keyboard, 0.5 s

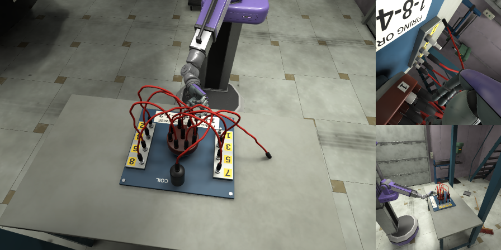R 32 696 533, -45 3 -89, 89 -1 -45, 27, tips 15 26 122, 24 68 123, 7 68 123, -8 32 78, -18 32 70. Base. Camera 823, 2 82 57, 100 -2 0

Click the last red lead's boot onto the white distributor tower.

> a2 s6
